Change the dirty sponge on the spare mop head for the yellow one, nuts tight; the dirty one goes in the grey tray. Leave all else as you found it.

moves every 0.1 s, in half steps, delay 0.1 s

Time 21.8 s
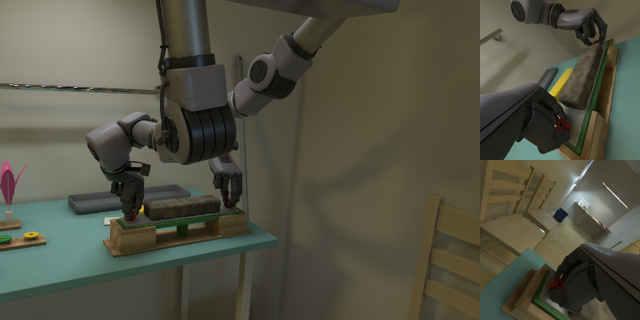C511 R497582520499600491553493415018t516530624i522564625m505563625r488543556l472540551e518494487 L438582482496600508488507401019t515471624i522437626m505438625r488457556l472460551e485516396

R500492500500510500500i500501500m500501500 L500494500500510500500i500499500m500499500
R500488500500536500500t500500499 L498488500500536500500t500500499
R500486500500566500500t500498500i500502500m500503500 L496486499500566500500t500502500i500497500m500497500
R502488500500592500500t500494500i501506500m500506500r500499503l500499502 L496486501500592500500t500505500i501493499m500494499r500501503l500501502
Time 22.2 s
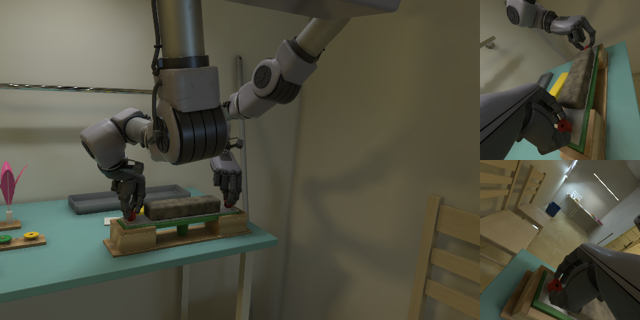C511 R497580520497600492536494407022t516528624i522566626m505565625r488543556l472540551e520497486 L438580482497600508469507405022t515473624i522435626m505436625r488457556l472460551e482516396

R502494498500606500500i501505500m500505500r500499505l500499504 L498492500500606500500i501494499m500494500r500503506l500502505
R504498499498616502500t499497500i500502500r500499505l500499504 L498496500500614500500t500502500i500497500r500503507l501502506
R502498498498616502500r500499505l500499505 L496498499498614498500r500501506l500501505
R501500496500614502500r500499505l500499504 L498500502498614498500r500500504l500500504
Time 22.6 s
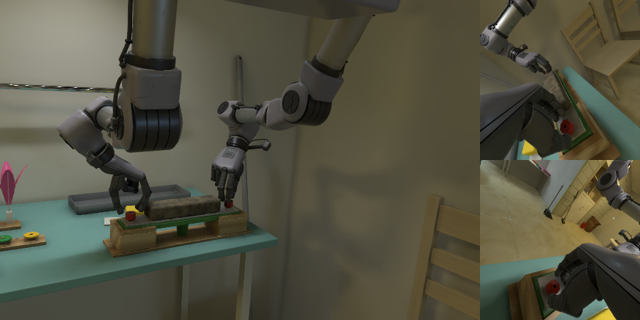C511 R497578520493600497459494409032t515523624i523570626m505569625r488542561l473539555e538509479 L437579482503600509411506454032t515477624i523429625m505431625r489460562l473462556e464516407

R499502494500616502500r500499504l500499503 L500500502498616500500r500500503
R501504496500614502500m500503501r500499503 L502500500498614500500
R498504498500616502500l500500501 L500502502498614500500
R496506497502608502500m500501500 L499504504498606502500
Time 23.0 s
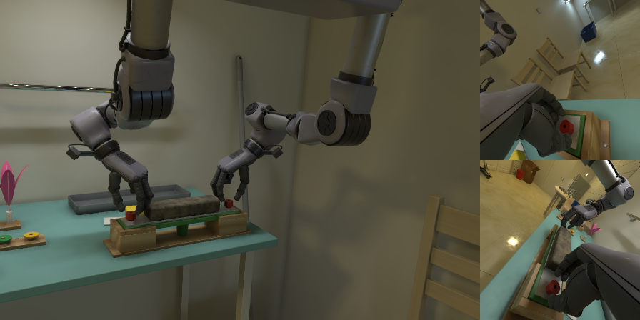C511 R497579520493600503404494471032t515523624i523570626m505570626r489540566l473538559e555516460 L437579482509600504407507537032t515476624i523430626m505430625r489460566l473462559e456507431

R499510496502596502500 L500508502498596502500
R500512498502566500500 L502512500498568502500
R500514500502536500500 L500512500498538502500
R498510502502516500500 L500506502500516502500
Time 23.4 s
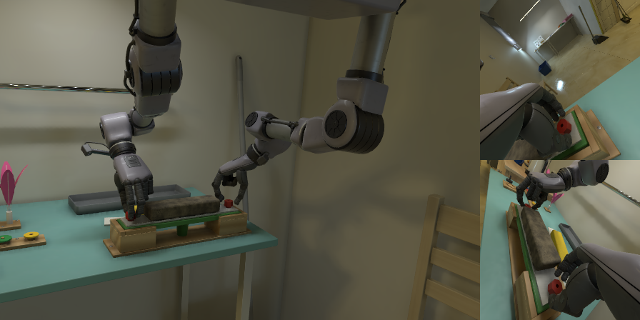C511 R497581519495600506405493530032t515523624i523570626m505571625r489540566l473538559e555516441 L437581482509600497444507582032t515476624i523430626m505430625r489460566l473462559e457496448

R500504500m500499500
hold
hold
Rt500501500i500497500m500498500 Lt500499500i500503500m500501500
